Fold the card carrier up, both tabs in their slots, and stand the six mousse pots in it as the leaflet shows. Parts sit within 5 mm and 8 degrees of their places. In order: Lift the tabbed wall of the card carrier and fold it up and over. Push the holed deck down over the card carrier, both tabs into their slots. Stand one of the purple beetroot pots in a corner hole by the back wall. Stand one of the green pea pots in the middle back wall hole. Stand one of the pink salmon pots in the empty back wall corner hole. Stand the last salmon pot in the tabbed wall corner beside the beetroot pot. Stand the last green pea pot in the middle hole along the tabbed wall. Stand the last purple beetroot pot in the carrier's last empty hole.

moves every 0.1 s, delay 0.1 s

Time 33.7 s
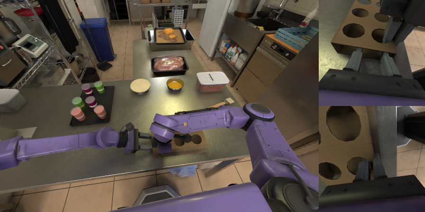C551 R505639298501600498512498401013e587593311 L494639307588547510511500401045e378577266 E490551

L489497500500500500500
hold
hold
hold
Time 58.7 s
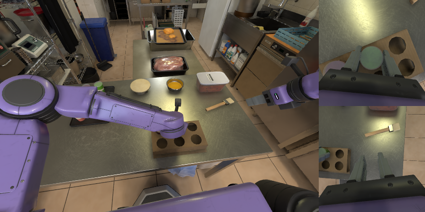C551 R591588328483586547594500533030e632580235 L523630325523585547590500457049e433550294 E490551

hold
L500500500500500500515
hold
hold
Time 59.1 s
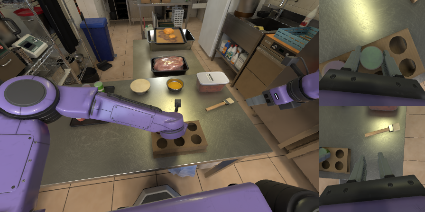C551 R591588328483586547594500533030e632580235 L523631325523585547590500457063e434550294 E490551

hold
L500497500
L500485500
L498470500
L489453502500498500500
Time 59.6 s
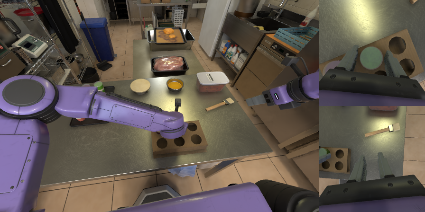C551 R591588328483587547594500533030e632580235 L523629325523585548590500457064e433549294 E490551

L476445504500496500506
L454455509500493500500
L435473513500489500500e448483477
L420490516499487500500
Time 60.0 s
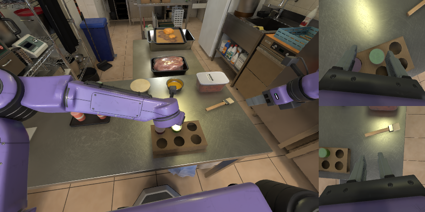C551 R591588328483586547594500533030e632580235 L514613327521585549592500461070e425542290 E490551

L415498517499485501500
L413500517499485501500
L413501517499485501500
L413501517499485501500
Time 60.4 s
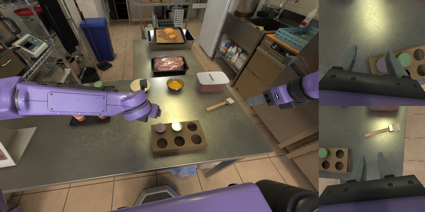C551 R591588328483586547594500533030e632580235 L488611332513585551597500476070e407540281 E490551

L413501517498485501500
L413501517498485501500
L413501517498485501500
L413501517499485501500
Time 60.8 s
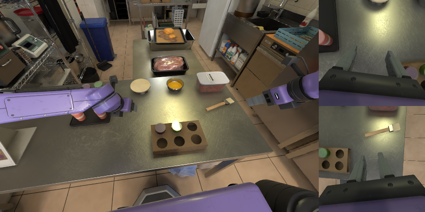C551 R591588328483586547594500533030e632580235 L461611338505586551600500491070e390543269 E490551

L413501516499485501500
L415501516499485500500
L421504515499486500500
L440512513499490500500
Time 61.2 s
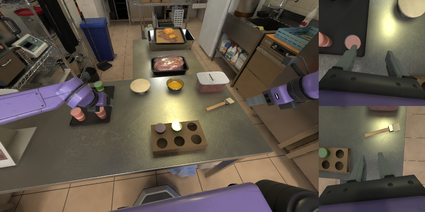C551 R591588328483586547594500533030e632580235 L433611344497586550600499508070e379547257 E490551

L463521510500493501500
L483520507
hold
hold
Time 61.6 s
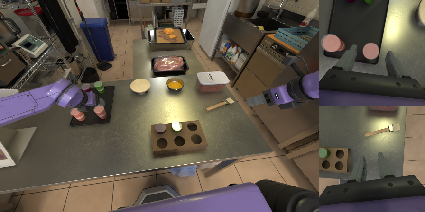C551 R591588328483586547594500533030e632580235 L421617347493587550599500515070e376551254 E490551

hold
hold
hold
L500509503
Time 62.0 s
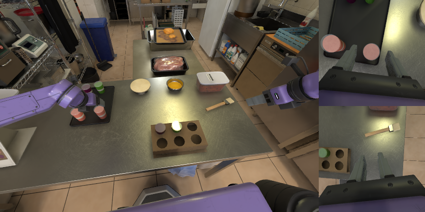C551 R591588328483586547594500533030e632580235 L421617347492586550599500515070e376552254 E490551

L500518505499500500500
L500528507
L499531507
L499529507
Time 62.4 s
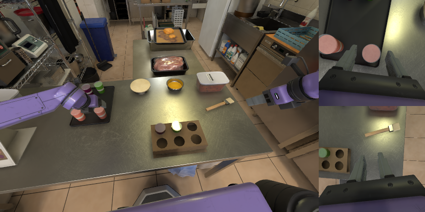C551 R591588328483586547594500533030e632580235 L421623349492587549599500516070e376553256 E490551

L499523505
L500514503
L500506501501501500474
hold
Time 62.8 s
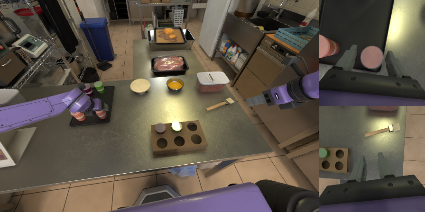C551 R591588328483586547594500533030e632580235 L421630350492587549599500515068e377555259 E490551

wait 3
L500500500500500500495
hold
hold
L500488500
L500473500
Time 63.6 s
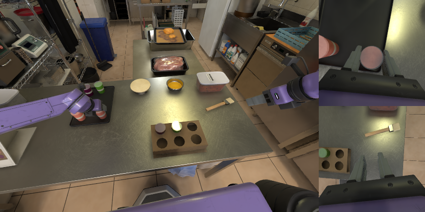C551 R591588328483586547594500533030e632580235 L421630350493587549599500515049e377555259 E490551

L500449500500499500500
L505434499500500500500
L523435495499503500500
L546447492499507500500
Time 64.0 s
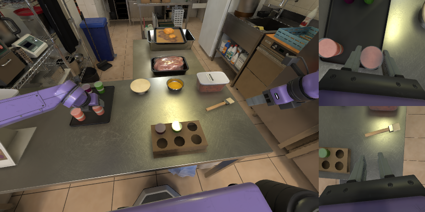C551 R591588328483587547594500533030e632580235 L421618350492587549599500515049e377551256 E490551

L568468488499510500500
L581485486500513500500
L587496484500514500500
L589500483500514500500
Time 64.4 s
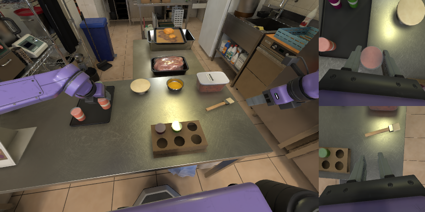C551 R591588328483587547594500533030e632580235 L438604347497587549600500506049e383543260 E490551

L589501483500514500500
L590501483500514499500
L590502483500515499500
L591501483500515499500
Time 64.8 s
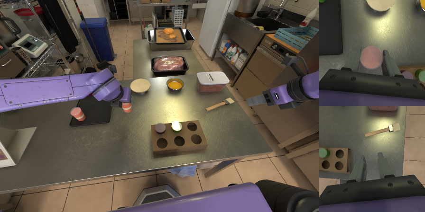C551 R591588328483587547594500533030e632580235 L467604342504587549600501491049e395538272 E490551

L590501482500515499500
L590501482500514499500
L590501482500514499500
L590501483500514499500
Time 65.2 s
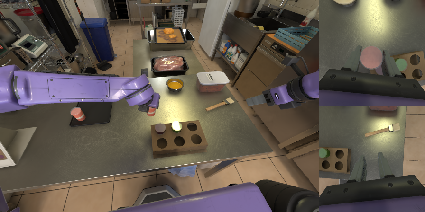C551 R591588328483587547594500533030e632580235 L495605336512587548597501475049e412536282 E490551

L590500483501515499500
L589502483501515499500
L582511484501513499500
L570522486500511499500
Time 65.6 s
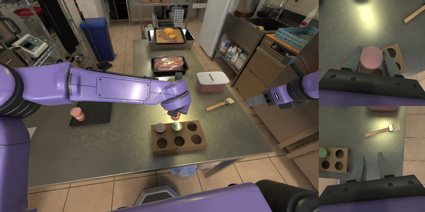C551 R591588328483587547594500533030e632580235 L524605331519587545592501460049e434538289 E490551

L547531491
L524533495500504499500
L508524499
L500514500
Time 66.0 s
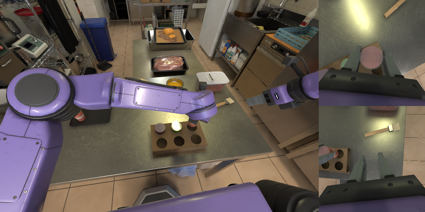C551 R591588328483587547594500533030e632580235 L542614327523587543588501452049e449544291 E490551

hold
hold
hold
hold
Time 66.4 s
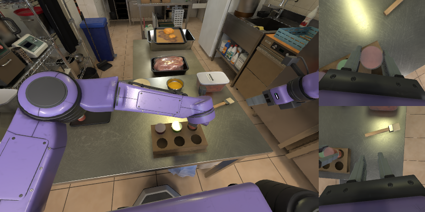C551 R591588328483586547594500533030e632580235 L543617327524587543587500451049e450546292 E490551

L500510501
L500520501
L500530500500501500500
L500531500
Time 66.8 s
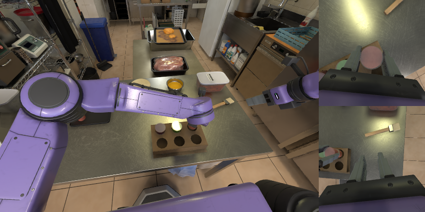C551 R591588328483586547594500533030e632580235 L543620327524587543587500451049e450547293 E490551

L500528500
L500522499
L500513499
hold
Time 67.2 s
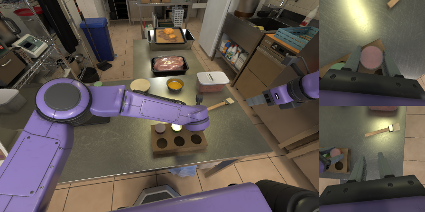C551 R591588328483587547594500533030e632580235 L543629327524587543587500450049e451551294 E490551

hold
hold
L500500500500500500515
hold
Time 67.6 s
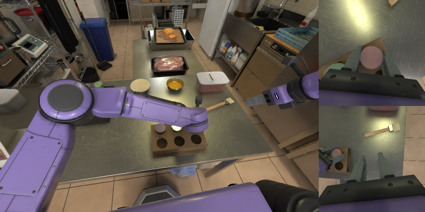C551 R591588328483586547594500533030e632580235 L543631327524587543587500450049e452552294 E490551

hold
hold
L499492500
L499477500
L493460501500499500500
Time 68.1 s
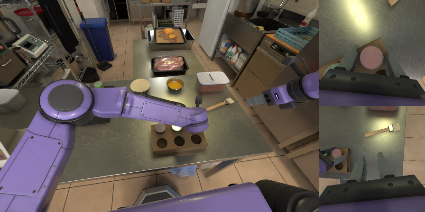C551 R591588328483586547594500533030e632580235 L543630327524587543587500450064e452552294 E490551

L482446502500497500500
L463449504500494500506e464468490
L440465507500490500500e449471489
L422483508500487500500
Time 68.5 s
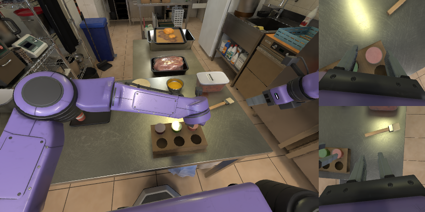C551 R591588328483586547594500533030e632580235 L538616328523587544588500453070e445545292 E490551

L413495510500486500500
L410499510500485500500
L410501510500485500500
L410501509500485501500
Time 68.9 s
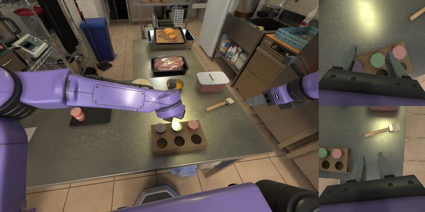C551 R591588328483586547594500533030e632580235 L513611331518586547594500466070e425539288 E490551

L410501509500485501500
L410501509500486501500
L410501509499485500500
L410501509499485500500
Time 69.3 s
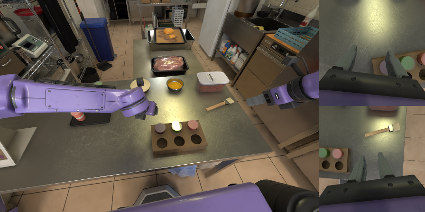C551 R591588328483586547594500533030e632580235 L484611334510586550598500481070e404538279 E490551

L410501509499485501500
L410501508500485501500
L410501508500485501500
L410501508500485501500
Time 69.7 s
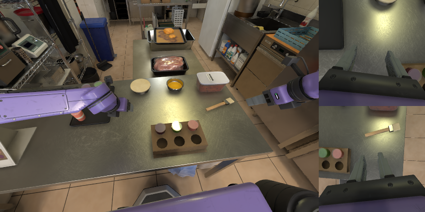C551 R591588328483586547594500533030e632580235 L456611337502586550600500497070e387542265 E490551

L409501509500485501500
L409501509500485501500
L409501509500485500500
L410501508500486500500
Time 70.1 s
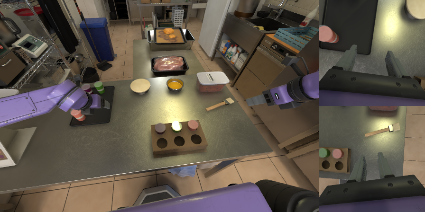C551 R591588328483586547594500533030e632580235 L427611340494586550599500513070e376548251 E490551

L412501508500486501500
L426508507499488501500
L448517508500491501500
L471522506
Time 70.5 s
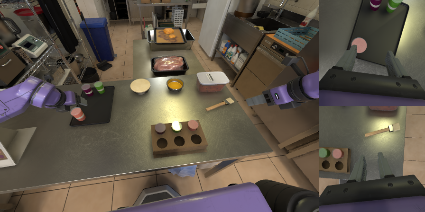C551 R591588328483586547594500533030e632580235 L400612343487586549596499528070e371555241 E490551

L488517504500498501500
hold
L499502500
hold
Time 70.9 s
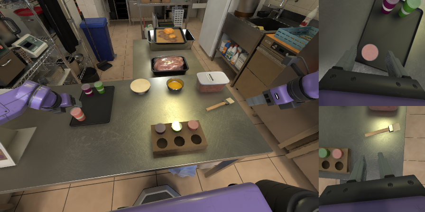C551 R591588327483587547594500533030e632580235 L393617344484586548595500532070e370557241 E490551

hold
L498509502
L497518504
L496528505
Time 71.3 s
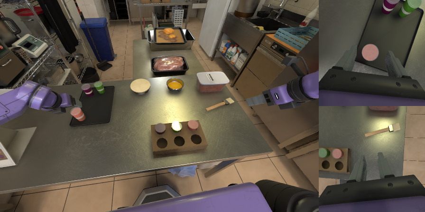C551 R591588328483586547594500533030e632580235 L392618345484586548595500532070e370557241 E490551

L496531506
L497528505
L498522504
L499514502
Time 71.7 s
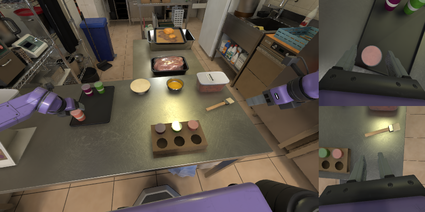C551 R591588328483586547594500533030e632580235 L391627346484586548595500532070e371558244 E490551

L500507501500500500474
L500502500
hold
hold
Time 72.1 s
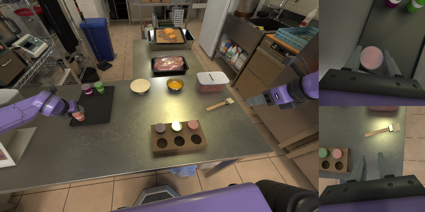C551 R591588328483586547594500533030e632580235 L391630347484586548595500532049e371559246 E490551

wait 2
L500488500
L500473500
L500451500
L504436498
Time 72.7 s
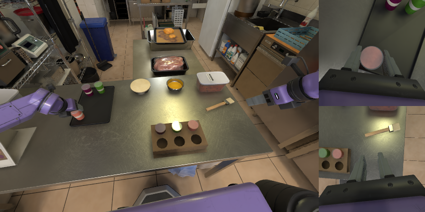C551 R591588327483587547594500533030e633580235 L391626347484586548595500532049e371558245 E490551

L520435492500503500500
L541445486500507500500
L562466479500512500500
L575483474500514500500
